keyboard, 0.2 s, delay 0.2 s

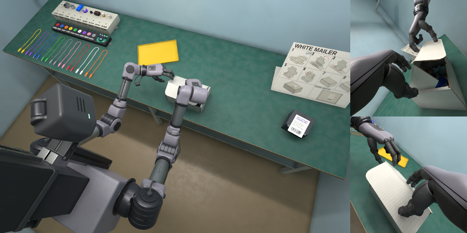R -18 931 533, -17 98 10, -2 -11 99, 68, tips 14 5 124, 24 89 125, 5 88 125, -11 40 66, -27 38 59. L -142 951 640, 55 83 4, -83 55 2, 56, tips 15 -10 124, 24 -81 125, 5 -83 126, -11 -40 66, -27 -38 59. Base. Camera 1109, -9 92 38, 99 10 0

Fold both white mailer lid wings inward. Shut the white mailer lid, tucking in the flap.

R> x1 L> a16 f3 w1 e7 j4
